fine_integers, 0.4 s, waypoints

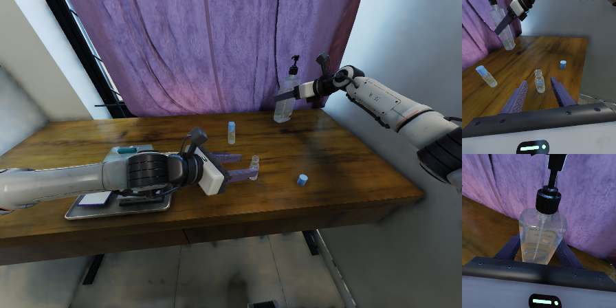R 804 -315 142, 80 34 -50, 39 -92 0, 78. L 461 -82 84, 44 -76 -47, -86 -50 1, 62. Base. Head -6 42. Camera 153 -9 410, 74 -8 -67, -10 -99 0
80438,-31465,14152,-25112,-5097,-14529,7842,46126,-8223,8373,20219,-11511,11989,6230,0,0,0,-1049,7323

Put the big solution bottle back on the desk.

80457,-31479,12197,-25107,-5103,-14535,7268,46055,-8219,6382,20218,-11536,12010,6231,-13,0,0,-1058,7319
